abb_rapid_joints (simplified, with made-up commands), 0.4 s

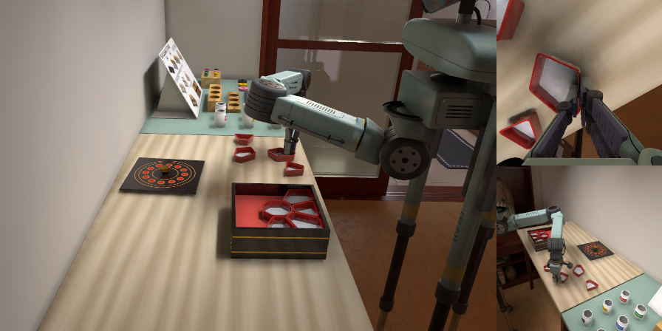R joints 15 103 93 103 79 90 -78, 436 -443 25, 6 7 -100, -63 -77 -10, 2. Torso joints 579. Base. Camera 650 952 621, -5 -90 -43, -100 3 4
MoveAbsJ [15.3,102.7,92.5,102.9,79.3,90.1,-78.2], v10, fine, tool0;
g_MoveTo 2.3;
Set_torso [579.4];
Set_base [0.0,0.0,0.0];

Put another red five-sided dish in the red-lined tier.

MoveAbsJ [13.3,104.7,88.5,103.6,76.4,93.3,-78.5], v100, fine, tool0;
g_MoveTo 0.0;
Set_base [0.0,-0.2,0.0];
